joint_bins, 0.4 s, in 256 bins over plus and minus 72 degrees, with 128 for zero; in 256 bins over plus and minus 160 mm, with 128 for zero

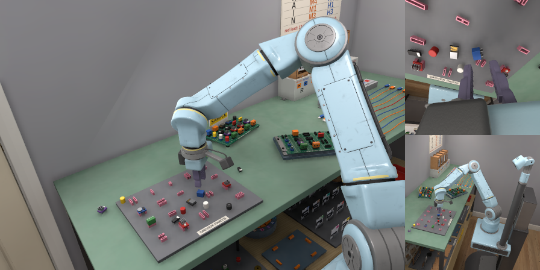R joints 31 39 66 112 -62 68 0, 494 112 64, 0 -1 -100, 59 -81 1, 26. Torso joints 437. Base. Camera -110 469 577, 75 -47 -47, -57 -82 -8

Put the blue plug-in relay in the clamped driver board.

127 128 127 128 128 127 129 92 128 128 128 128
